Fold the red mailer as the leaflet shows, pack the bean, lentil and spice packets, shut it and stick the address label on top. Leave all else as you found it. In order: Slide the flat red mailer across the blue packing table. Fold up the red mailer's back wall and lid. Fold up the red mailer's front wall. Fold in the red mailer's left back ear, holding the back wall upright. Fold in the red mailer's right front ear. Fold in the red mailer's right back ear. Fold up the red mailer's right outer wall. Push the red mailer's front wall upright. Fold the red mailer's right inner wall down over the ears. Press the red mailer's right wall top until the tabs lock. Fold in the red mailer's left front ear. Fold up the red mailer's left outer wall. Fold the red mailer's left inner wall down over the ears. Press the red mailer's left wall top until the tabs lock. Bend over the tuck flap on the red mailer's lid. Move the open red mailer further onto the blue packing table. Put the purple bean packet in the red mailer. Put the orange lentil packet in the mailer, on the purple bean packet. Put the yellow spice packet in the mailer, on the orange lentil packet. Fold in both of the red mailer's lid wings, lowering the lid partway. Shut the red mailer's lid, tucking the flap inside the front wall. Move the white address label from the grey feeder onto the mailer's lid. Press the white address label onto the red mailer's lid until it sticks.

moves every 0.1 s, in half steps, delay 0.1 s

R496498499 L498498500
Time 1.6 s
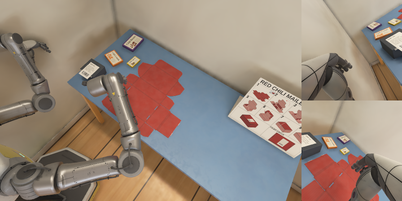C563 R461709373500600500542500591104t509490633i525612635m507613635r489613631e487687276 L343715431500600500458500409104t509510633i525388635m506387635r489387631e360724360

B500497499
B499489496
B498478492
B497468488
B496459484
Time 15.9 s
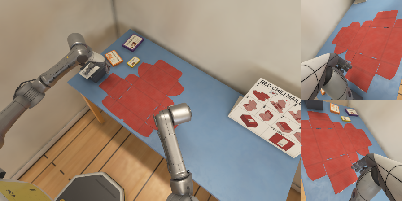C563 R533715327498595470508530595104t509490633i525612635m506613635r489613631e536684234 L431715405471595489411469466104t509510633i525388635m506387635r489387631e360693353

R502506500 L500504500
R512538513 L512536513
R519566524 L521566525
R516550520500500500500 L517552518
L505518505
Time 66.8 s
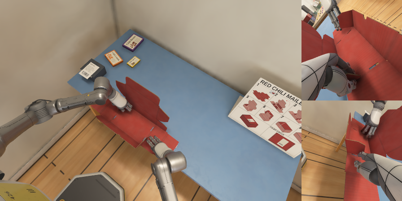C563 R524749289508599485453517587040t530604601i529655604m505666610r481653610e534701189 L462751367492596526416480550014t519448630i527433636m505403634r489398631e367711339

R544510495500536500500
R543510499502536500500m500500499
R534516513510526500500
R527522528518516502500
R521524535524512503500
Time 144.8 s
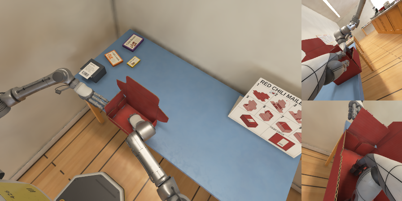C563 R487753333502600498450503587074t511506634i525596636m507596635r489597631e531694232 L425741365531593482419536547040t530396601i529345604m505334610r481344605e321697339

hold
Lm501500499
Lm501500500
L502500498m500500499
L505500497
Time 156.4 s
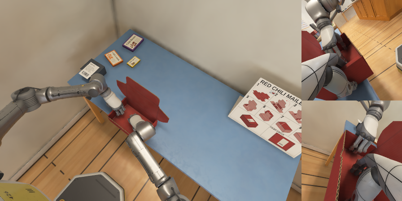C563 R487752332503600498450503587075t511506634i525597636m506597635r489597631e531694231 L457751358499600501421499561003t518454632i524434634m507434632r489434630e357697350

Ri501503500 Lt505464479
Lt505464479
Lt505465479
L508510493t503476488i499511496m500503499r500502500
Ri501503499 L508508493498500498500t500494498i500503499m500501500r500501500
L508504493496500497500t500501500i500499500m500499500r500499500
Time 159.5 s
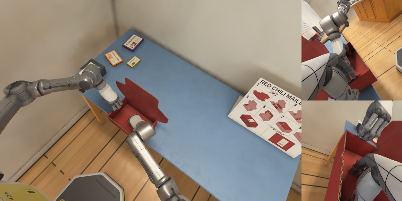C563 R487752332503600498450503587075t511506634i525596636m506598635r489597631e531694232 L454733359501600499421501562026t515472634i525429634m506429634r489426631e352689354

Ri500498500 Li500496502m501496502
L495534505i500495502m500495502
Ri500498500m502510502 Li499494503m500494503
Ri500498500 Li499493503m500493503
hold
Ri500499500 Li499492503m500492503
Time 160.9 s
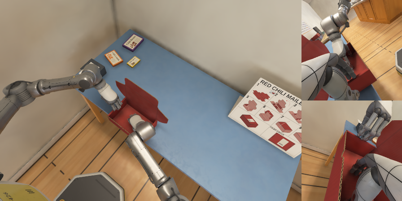C563 R487753332502600498450503587073t511506634i525594635m507596635r489597631e531694232 L453733359500600499421501562046t514477634i524415638m507413637r489421631e352689354

L498464502500496498500t498511500i500489498m500495498r500489500
Ri499503500m501510502 L490440510489488492500t498511499i501498498m500497498r500489500
L482428519480480488500t498511499i501500499m500496499r500489500
Rm501510502 L479424524477478485500t498511500i501496500m500492500r500489500
Ri500503500 L481424525475478483500t498510500i500493500m500492500r500491500
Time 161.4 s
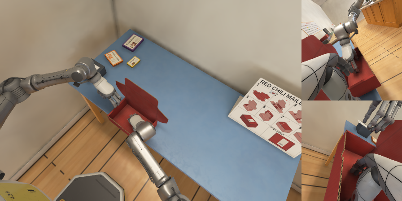C563 R487752332502600498450503587074t511506634i525595635m507597635r489597631e532694231 L451717362509599488415514550074t511494634i525403635m507403635r489403632e345684355

L481426523475478483500i500495500
L485428523475478484500
Rm501509502 L497438522475480484500
L510446520477480485500
L515450517477480485500
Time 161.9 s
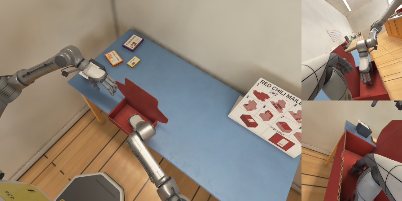C563 R487752332502600498450503587074t511506634i525595635m507597635r489597631e532694231 L449699367528591471411536527086t510500634i525398635m507398635r489398631e338683354

Ri500504499 L515450517477480485500
L515450517477480485500
L525454519479480485500
Ri500499500 L552464525484484488500
Ri500498501m500510502 L580472529488488491500
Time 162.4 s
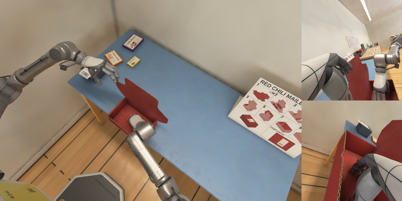C563 R487753332503600498450503587076t511506634i525599635m507596635r489597631e531694231 L457686373546580461414551503086t510500634i525398635m507398635r489398631e341684355

L592476531488488491500e579496514
Ri500498501 L581480525489490492500
L546488514
L514498503500496498500
Ri500497500
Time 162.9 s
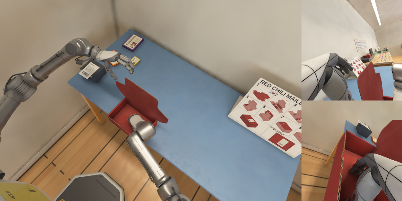C563 R487753332502600498450503587075t511506634i524598635m507596635r489597631e531694231 L473681378552574458417555494086t510500634i525398635m507398635r489398631e354683357

hold
Ri501496501m501510503
Ri501496501
L500500500
Ri501496500m500511502
hold
Ri500496500 L500502500
hold
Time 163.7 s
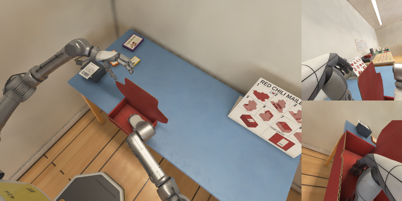C563 R487752332502600498450503587074t511506634i525596636m507596635r489597631e531694231 L473681378553574459417555494086t510500634i525398635m507398635r489398631e354683357

hold
Rm500512502 L508512491
L518528481500502500500
L526538475
Ri500497500m501512502 L526540473
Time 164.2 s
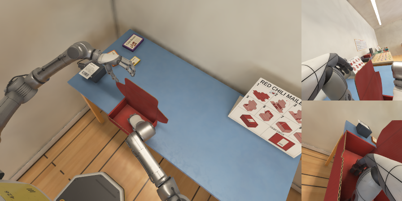C563 R487752332502600498450503587074t511506634i525596636m506596635r489597631e531694231 L476687375552574458417555494086t510500634i525398635m507398635r489398631e356687356

L526540473500500498500
L524538472
L513526476503508495500
L500510482507516487500
Ri499498500m501512502 L490500488510520484500
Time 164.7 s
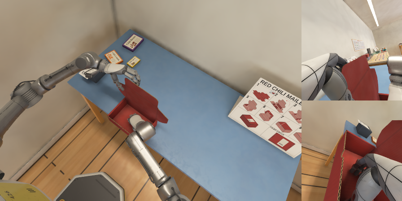C563 R487752332502600498450503587074t511506634i525595635m507596635r489597631e531694231 L480694368554573457420560501086t510500634i525398635m507398635r489398631e359693352

Ri499499500 L488498487510520484500
L488498487508522483500
L489498485508522483500
Rm500512502 L490498488509522486500
L490500488510520490500
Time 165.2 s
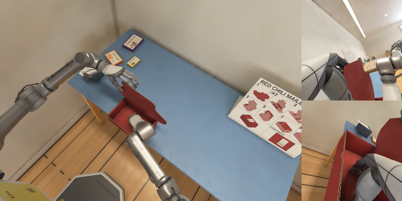C563 R487752332503600498450503587074t511506634i525595635m507597635r489597631e531694231 L477693365556568453432570521086t510500634i525398635m507398635r489398631e363697350

Ri499500500 L493500486512520492500
Ri500501500 L492502488512520492500
L494502489513520495500
L496502491515518497500
L496502491515518497500i502501500
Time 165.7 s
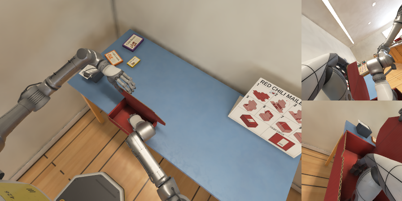C563 R487752332503600498450503587074t511506634i524595635m506597635r489597631e531694231 L475694362552571452441570541086t510500634i523398635m507398635r489398631e367695351

L498504491515518497500t500499500
L500504492519518498500i504501501
Ri501502500 L500504490520518500500
L500506490520516500500
Rm501512501 L500506490520516500500i504500500
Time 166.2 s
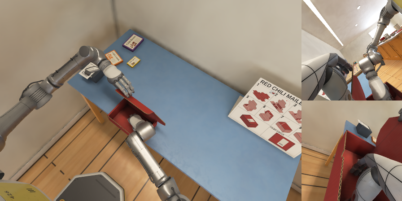C563 R487752332503600498450503587074t511506634i525596635m506597635r489597631e531694231 L474695360547577456449564558086t510500634i524399636m507398635r489398631e370692352

L500506490522514503500
L502506490522512503500e508480510
Rm501512502 L502508490520512502500e508480510
L502508490520510502500t500498501
L504510491526510503500
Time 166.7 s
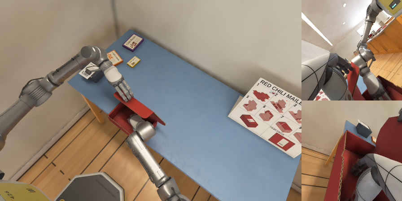C563 R487753332502600498450503587075t511506634i525597635m507597635r489597631e532694231 L474697358542584466454552572086t510500634i526398636m507398635r489398631e371689354

L506514491531508507500
L508516493533506507500
Rm501511502 L507516495531502508500i499501500m500501500
Ri500501501 L509516496525500507500t500496500i498504500m500502500
L508516500521498506500t500491500i498506501m500503500
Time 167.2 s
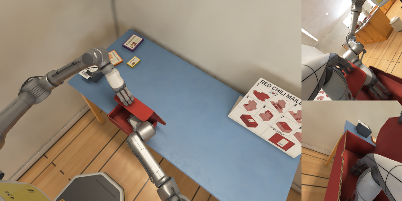C563 R487753332502600498450503587075t511506634i525597635m507597635r489597631e531694231 L475701357535593488453529584083t511498634i526399635m507399635r489398631e371685356

L506512501513498505500t500491500m500503500r500505500
Ri499501500 Lt500493500i499504500m500504500r500506500
Rm501510502 L502502500496500499500t500497500i500502499m499503500r500506500
L501498504488500498500t499499500i500500499
L499494506482502496500t499500500i500499500
